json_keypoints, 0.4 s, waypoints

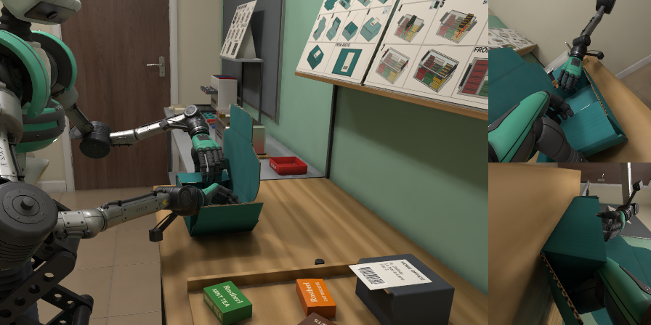R 524 -109 32, 83 5 -56, 1 100 10, 0, tips 12 41 122, 18 52 125, 4 54 125, -13 55 121, -30 50 109. L 485 105 73, 3 -32 -95, -13 94 -32, 74, tips 15 12 123, 21 -76 126, 4 -78 126, -12 -75 121, -27 -77 109. Base. Camera 312 -1041 459, 24 93 -28, 97 -24 3
{"right": {"points": [425.1, -114.5, 99.3, 524.2, -118.7, 31.0, 524.4, -98.8, 33.0], "thumb": [12.0, 40.6, 122.5], "index": [18.3, 52.2, 124.8], "middle": [3.9, 53.5, 125.1], "ring": [-12.9, 55.0, 121.4], "little": [-29.7, 50.0, 108.8]}, "left": {"points": [481.6, 143.1, 187.0, 478.5, 148.7, 58.3, 491.2, 60.4, 88.5], "thumb": [15.2, 12.4, 122.9], "index": [20.6, -75.7, 125.8], "middle": [4.2, -77.8, 125.7], "ring": [-12.1, -75.1, 121.4], "little": [-27.1, -77.4, 109.4]}, "base": [0.0, 0.0, 0.000]}

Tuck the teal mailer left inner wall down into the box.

{"right": {"points": [427.4, -117.6, 85.6, 527.8, -122.2, 19.2, 528.0, -102.3, 21.2], "thumb": [18.3, 65.5, 110.8], "index": [20.2, 37.8, 118.5], "middle": [4.1, 45.5, 121.0], "ring": [-11.8, 51.6, 120.5], "little": [-27.4, 49.0, 108.4]}, "left": {"points": [484.2, 118.3, 162.9, 479.4, 146.4, 40.5, 490.0, 72.6, 46.0], "thumb": [15.2, -0.6, 125.9], "index": [20.6, -71.9, 124.8], "middle": [4.3, -75.4, 124.7], "ring": [-12.2, -71.1, 121.7], "little": [-27.1, -73.0, 109.4]}, "base": [-0.1, 0.0, 0.000]}
